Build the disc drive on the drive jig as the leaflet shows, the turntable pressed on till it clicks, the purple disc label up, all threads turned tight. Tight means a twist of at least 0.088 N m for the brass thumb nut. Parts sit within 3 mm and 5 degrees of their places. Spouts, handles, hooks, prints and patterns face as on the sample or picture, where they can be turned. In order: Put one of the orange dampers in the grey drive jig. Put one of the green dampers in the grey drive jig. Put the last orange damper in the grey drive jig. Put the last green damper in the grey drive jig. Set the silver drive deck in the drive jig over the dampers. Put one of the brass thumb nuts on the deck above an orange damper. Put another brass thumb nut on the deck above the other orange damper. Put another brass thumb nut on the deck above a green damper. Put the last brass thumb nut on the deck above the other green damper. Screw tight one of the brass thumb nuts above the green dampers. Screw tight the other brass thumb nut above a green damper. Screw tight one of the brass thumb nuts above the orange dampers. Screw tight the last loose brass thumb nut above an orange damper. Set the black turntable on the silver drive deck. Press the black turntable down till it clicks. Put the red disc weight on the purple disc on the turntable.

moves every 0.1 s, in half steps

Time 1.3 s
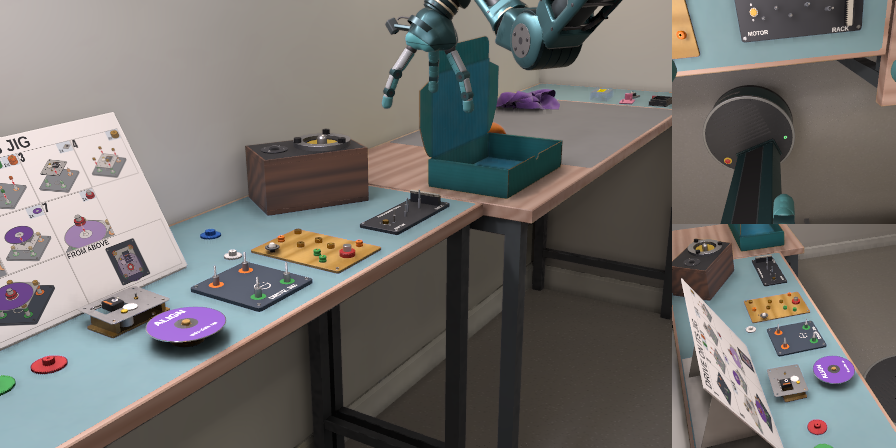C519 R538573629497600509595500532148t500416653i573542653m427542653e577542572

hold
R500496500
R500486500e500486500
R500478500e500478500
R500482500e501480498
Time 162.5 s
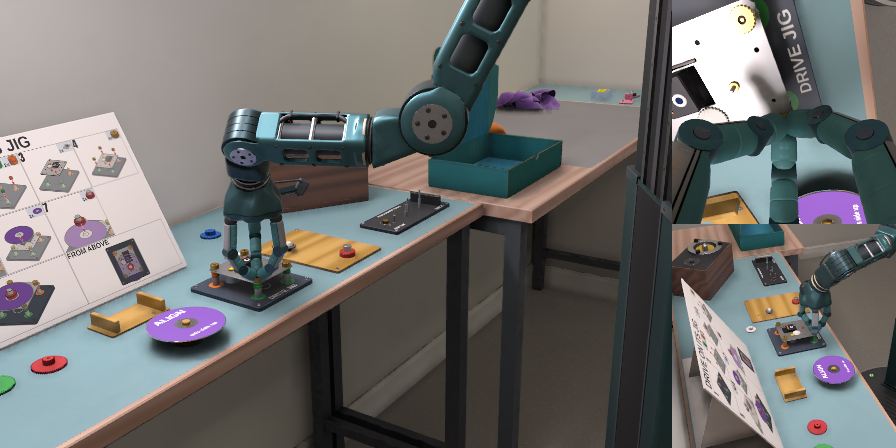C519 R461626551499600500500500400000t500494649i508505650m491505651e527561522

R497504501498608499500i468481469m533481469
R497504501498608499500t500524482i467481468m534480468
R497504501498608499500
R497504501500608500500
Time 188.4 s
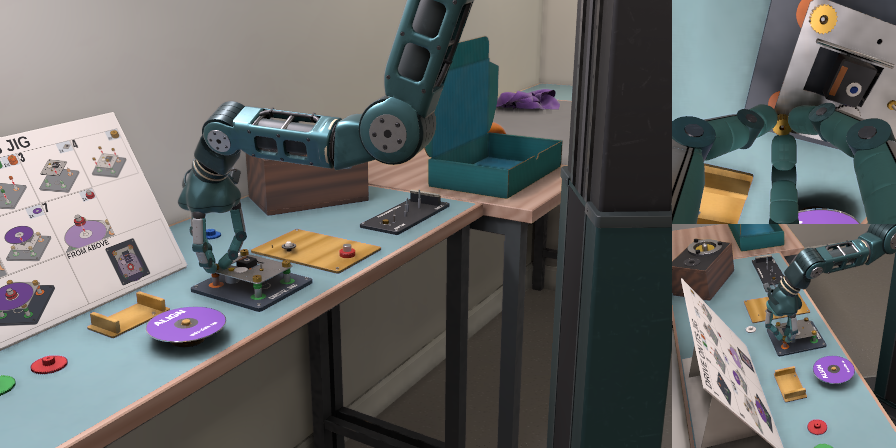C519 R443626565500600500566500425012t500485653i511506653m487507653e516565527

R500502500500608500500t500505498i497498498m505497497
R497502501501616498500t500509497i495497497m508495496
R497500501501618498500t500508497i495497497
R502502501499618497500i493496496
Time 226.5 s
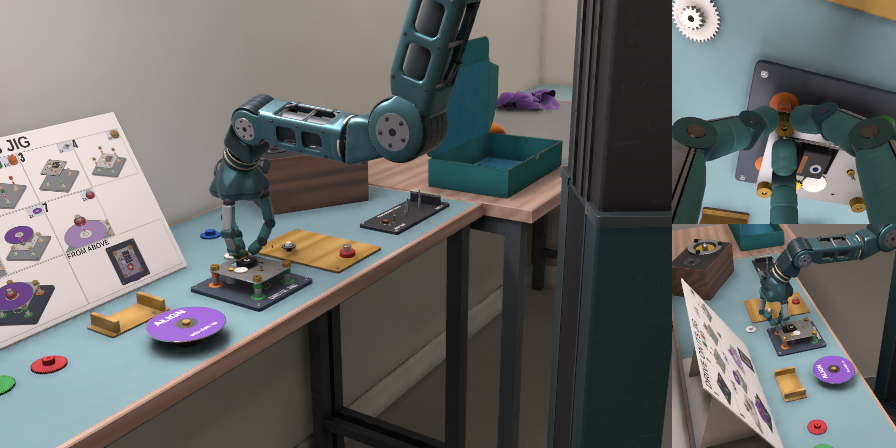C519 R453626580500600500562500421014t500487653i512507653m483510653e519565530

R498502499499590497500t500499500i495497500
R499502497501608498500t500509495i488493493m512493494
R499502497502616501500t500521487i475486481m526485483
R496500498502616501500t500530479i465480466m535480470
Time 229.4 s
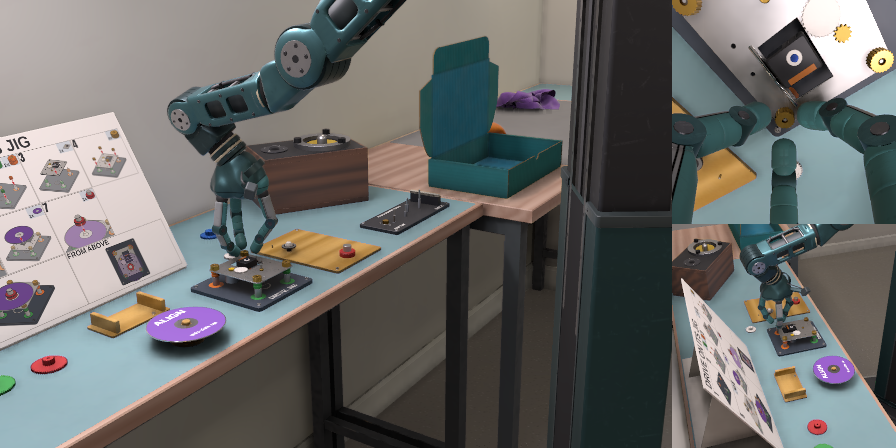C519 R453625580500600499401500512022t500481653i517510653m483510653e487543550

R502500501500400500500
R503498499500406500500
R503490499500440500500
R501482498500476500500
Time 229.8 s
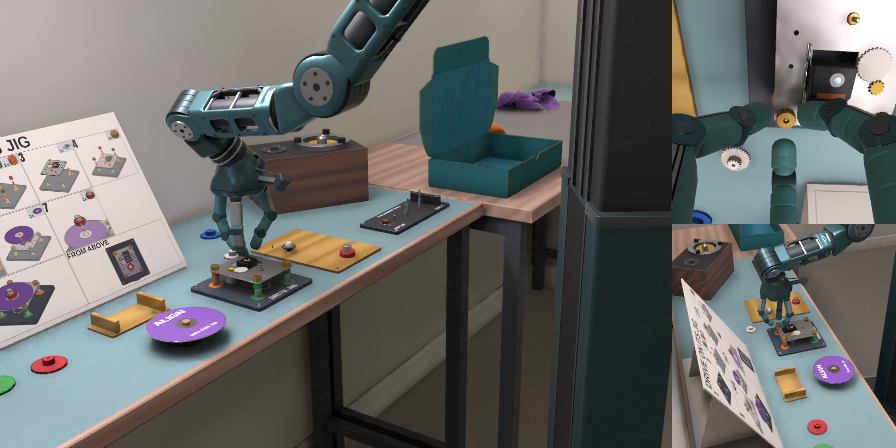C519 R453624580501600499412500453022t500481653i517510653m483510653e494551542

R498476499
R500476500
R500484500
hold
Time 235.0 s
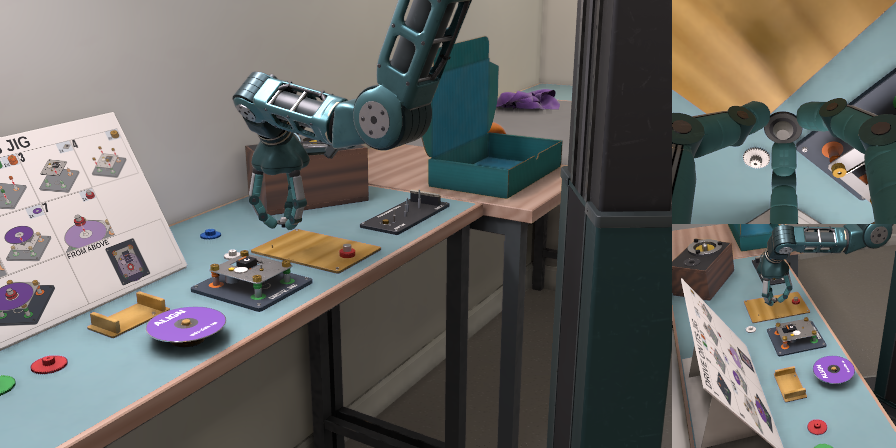C519 R469619594500600501463500407023t500480652i517510652m483510653e514562537

R479482403
R477498398
R478504401
R479504408
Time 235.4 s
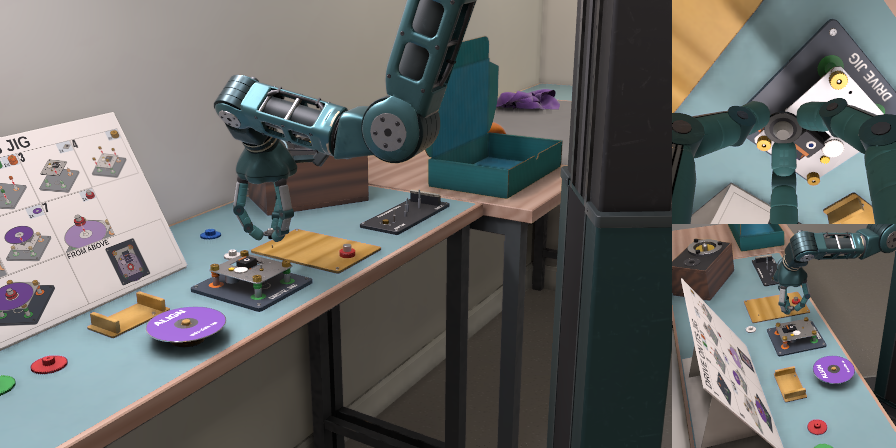C519 R465618574500600500462500407023t500480652i517510652m483510653e517565529

R481502418
R486504437
R490502458
R494502480
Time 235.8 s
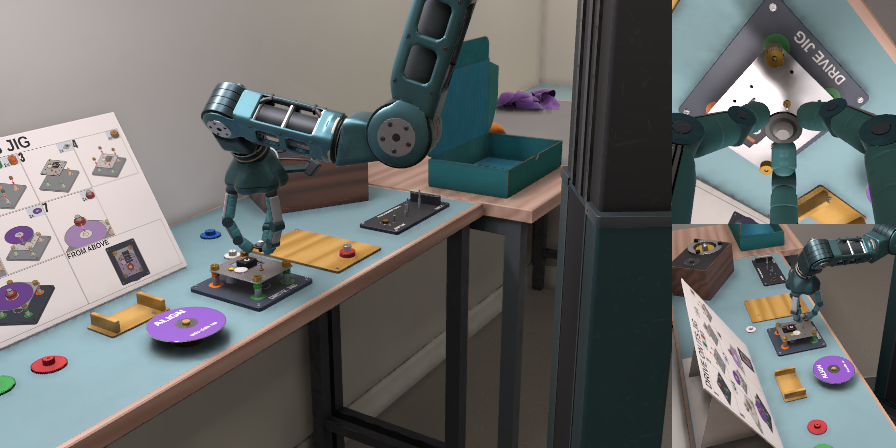C519 R462618562500600500462500407023t500480652i517510652m483510653e518565525

R497500492500498500500
R500500500
hold
hold
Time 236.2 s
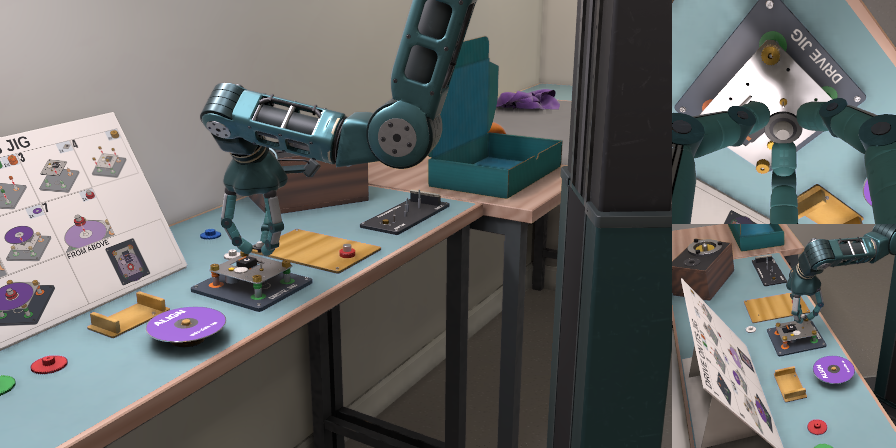C519 R462618562500600500463500407023t500480652i517510652m483510653e518565524

hold
R500512500
R500522500
R502526501
R502524501
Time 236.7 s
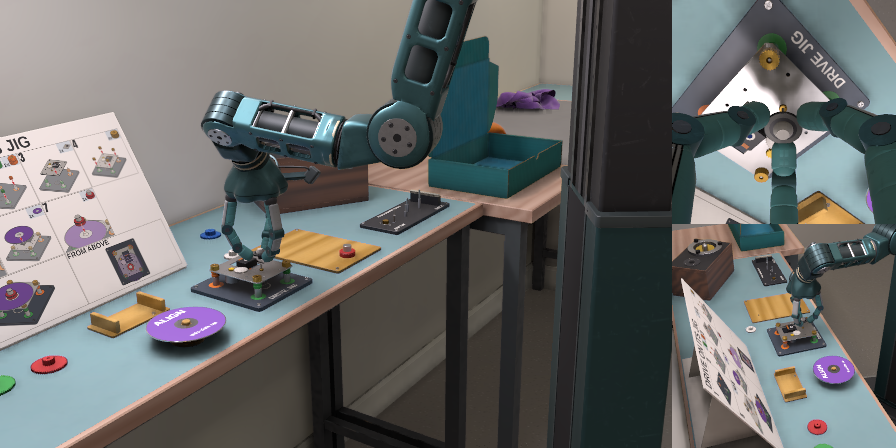C519 R462622562500600500463500407023t500480652i517510652m483510653e518565524

R500520500
R500516500
R500510500
Ri496497499m506495497
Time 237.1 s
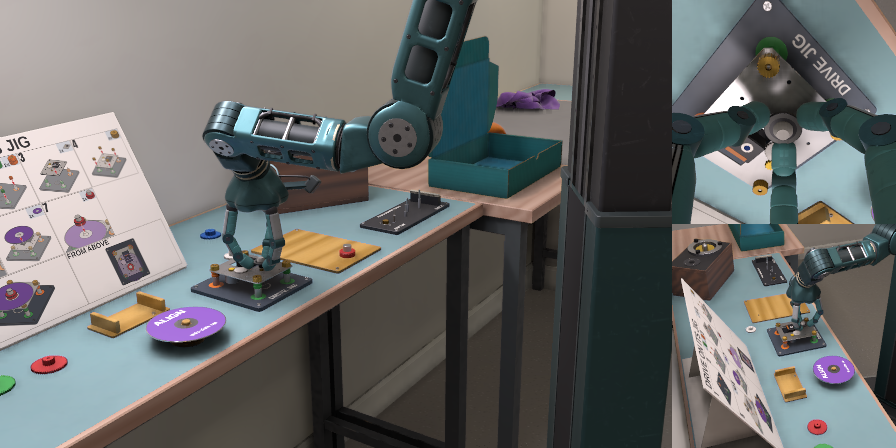C519 R462625562500600500463500407023t500480652i517510652m483510653e518565524

Rm506495497
Rm506495497
Ri495497498m506495497
Rm506495497
Rm506495497
R502498501m506495497
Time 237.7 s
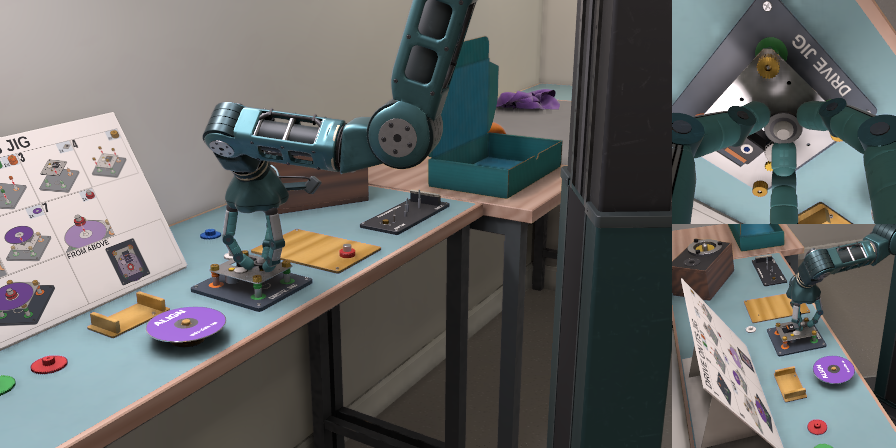C519 R462625562500600500463500407023t500480652i517510653m483510653e518565524

Rm506495497
Rm506495497
Rm506495497
Rm506495497
Rt500502499i498498499m503497498
R502498501t500499500i499500500m501500500
R502496501i501501500m499500500
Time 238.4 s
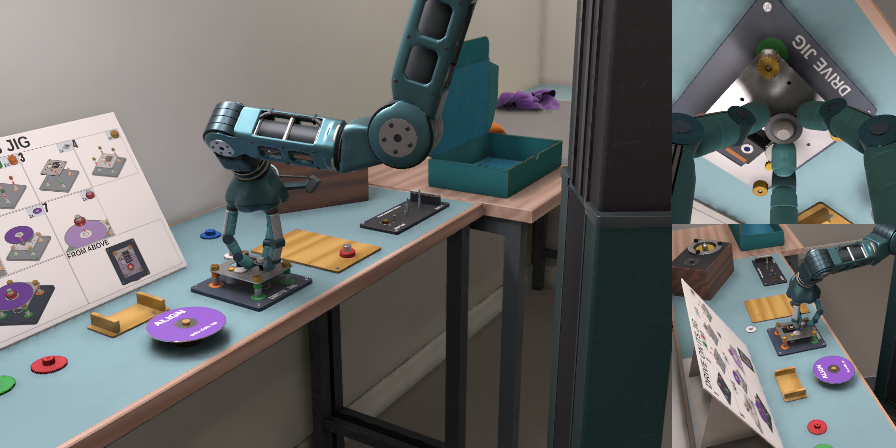C519 R462625562500600500463500407023t500480652i517510653m482510653e518565524

Rt500498500i502501500m499501500
R500494500t500498500i502501500m498501500
R500484500t500497500i503502500m498501500
R500476500
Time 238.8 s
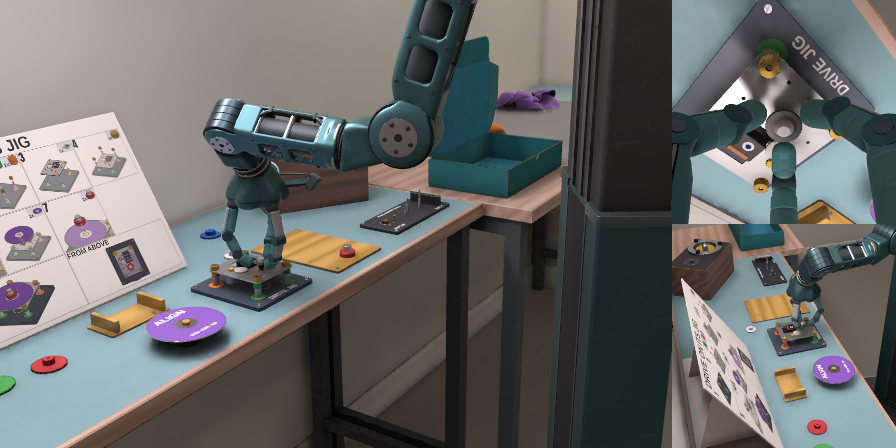C519 R462623562500600500463500407029t500477652i519511653m480512653e518565524

R500472500
R500480500
R498490499m499500499
hold
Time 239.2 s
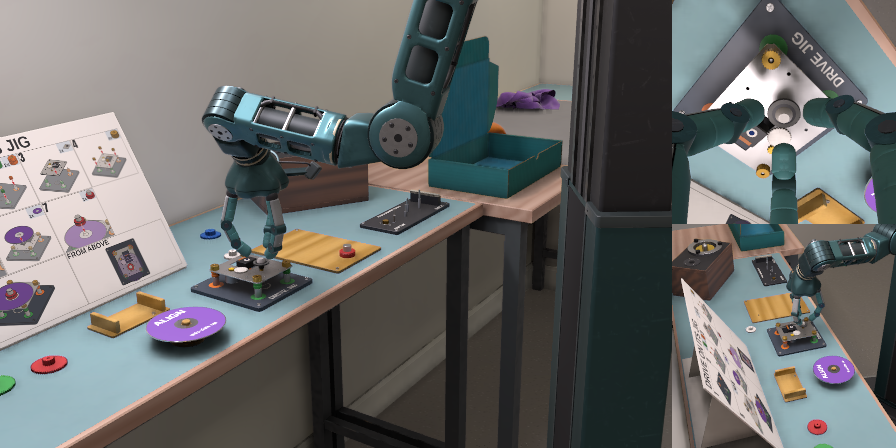C519 R462619562500600500463500407032t500476652i521512653m479512653e518565524

hold
R500500500
Rt500505500i495497499m504498500
hold
R500502500t500505500i495497500m504498500
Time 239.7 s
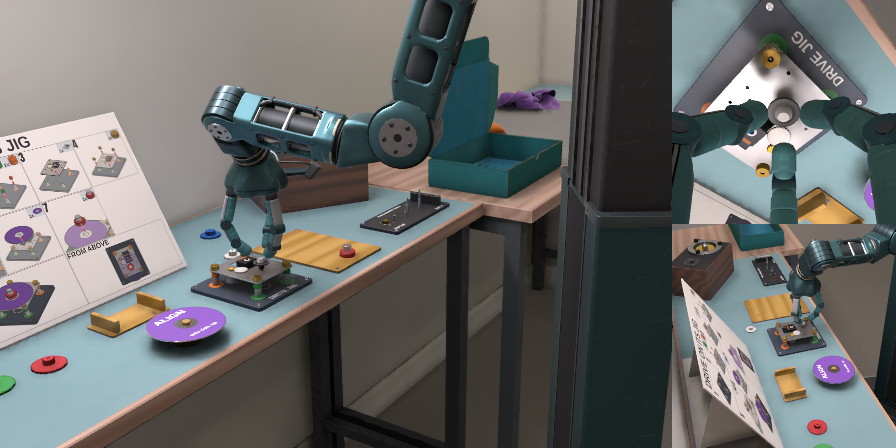C519 R462619562500600500463500407028t500478652i519511653m480511652e518565524

Rt500505500i496498500m504498500
Rt500505500i496498500m504498500
Rt500505500i495497500m504498500
Rt500505500m504498500
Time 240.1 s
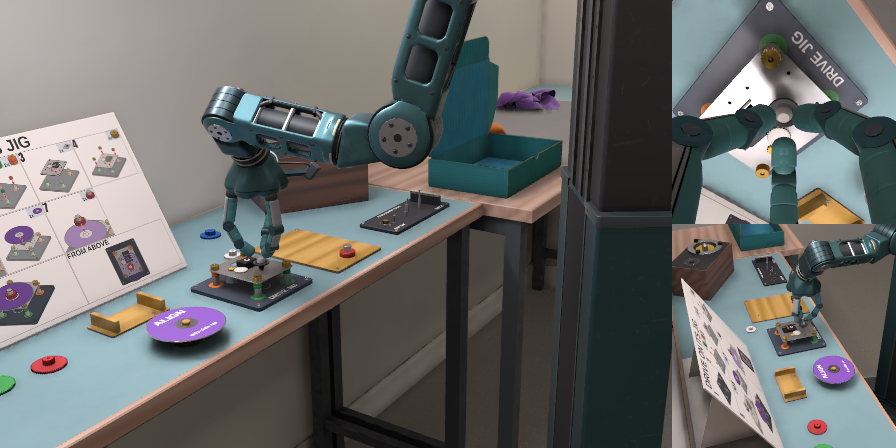C519 R462620562500600500463500407015t500485652i513508653m485508652e518565524

R500502500t500505500i496497500m504498500
Rt500505500i495497500m504498500
Rt500505500i495497500m504497500
R500504500t500505500i495497500m504497500
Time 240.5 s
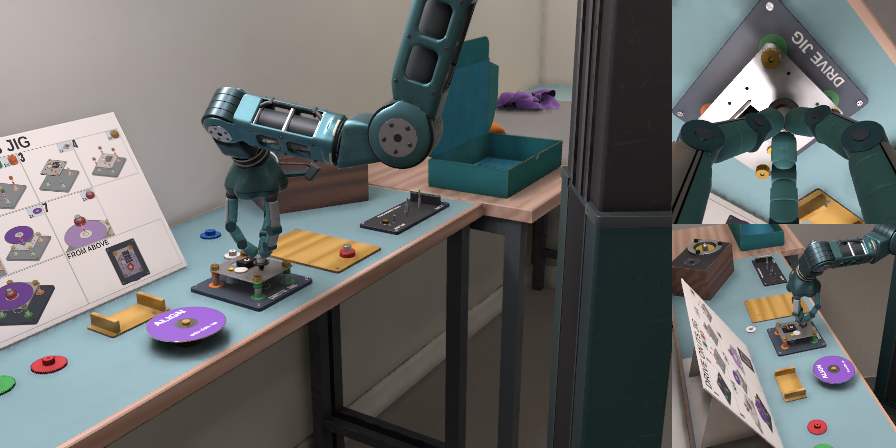C519 R462620562500600500463500407003t500491653i508505653m490506653e518565524

R500512500t500504500m505497500
R500518500i496498499m505497500
R500516500t500504498i495497497m503498498
R500514500t500508496i489494494m508495495
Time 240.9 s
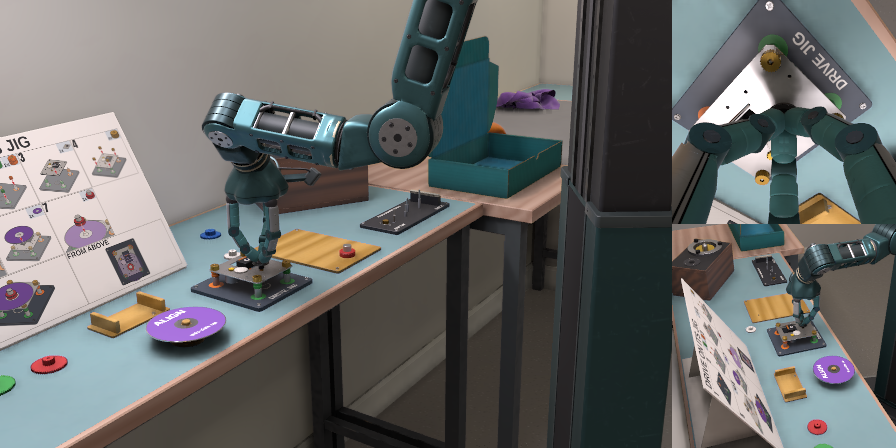C519 R462622562500600500463500407000t500493654i507504654m492504653e518565524

R500518500
R500520500
R500524500498500499500
hold
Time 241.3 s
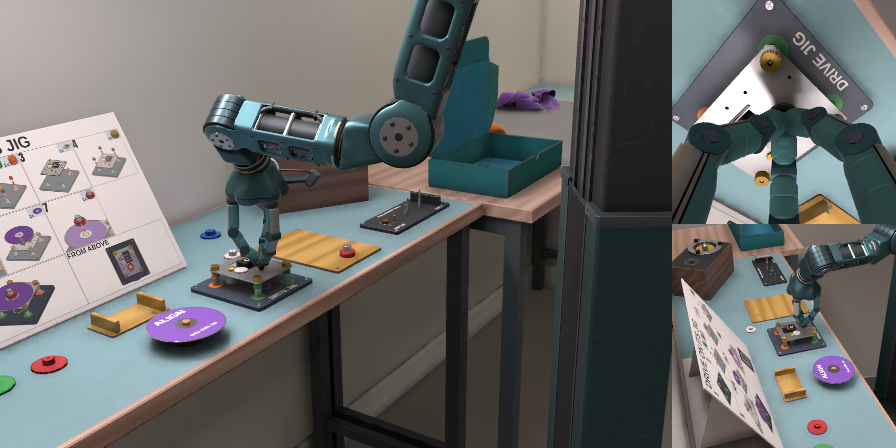C519 R462622562499600501463500407000t500493653i507504654m493504652e518565525

R502526501
hold
hold
R500514500t500501499i495497497m502499498
R500502500t500475504i519511503m480512504
